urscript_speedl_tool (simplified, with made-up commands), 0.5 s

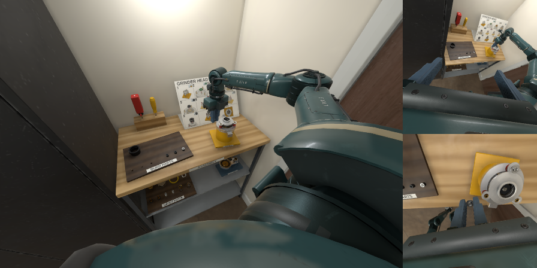R 66 398 555, 0 100 0, 84 0 55, 15. L -308 -14 12, 13 60 79, 98 -21 0, 110. Base. Head -38 42. Camera 573, 0 67 74, 100 0 0

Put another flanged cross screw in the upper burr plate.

right: speedl(in_tool([-0.012, 0.065, 0.014, 0.00, 0.00, 0.05]), a=5)
right: rq_move(232)
left: speedl(in_tool([0.000, 0.000, 0.000, 0.00, 0.00, 0.00]), a=5)
left: rq_move(0)
set_base([0.000, 0.000, 0.000])
set_head([0.00, 0.00])
